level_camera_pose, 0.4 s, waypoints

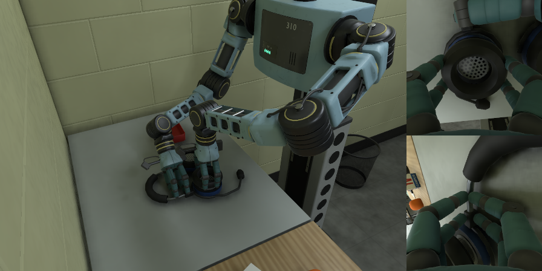R -94 688 701, 30 70 -65, -30 71 63, 0, tips 18 -14 131, 19 0 127, -19 6 130, -19 -19 131. L -8 645 729, 0 100 0, -26 0 97, 71, tips 18 43 131, 19 -44 132, -19 -44 132, -19 44 132. Base. Camera 705, -2 56 83, 100 3 0
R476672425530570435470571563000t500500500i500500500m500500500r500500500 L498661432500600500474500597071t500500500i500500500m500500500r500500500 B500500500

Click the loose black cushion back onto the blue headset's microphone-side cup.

R477673425530571436470571564000t500506498i500500499m501494497r501508498 L498663432500600500474500597058t500479497i500532494m500534493r500467494
